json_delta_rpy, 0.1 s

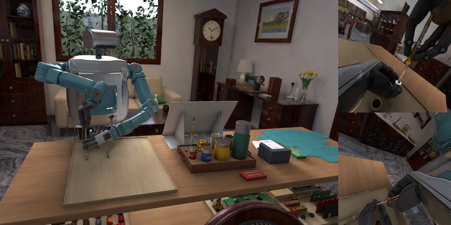R 443 -144 965, 0 0 -100, -90 -44 0, 4, tips 15 33 124, 24 52 126, 6 52 125. L 443 -148 865, -52 -74 -42, -82 57 0, 9, tips 15 -35 124, 24 -57 125, 7 -60 125. Base. Camera 1660 -302 1391, -85 45 -28, 45 89 6

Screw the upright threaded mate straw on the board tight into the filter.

{"right": {"position": {"x": -0.4, "y": -0.7, "z": -0.1}, "rotation": {"roll": 0.0, "pitch": 0.0, "yaw": -3.5}, "grip": 0.00}, "left": {"grip": 0.00}}
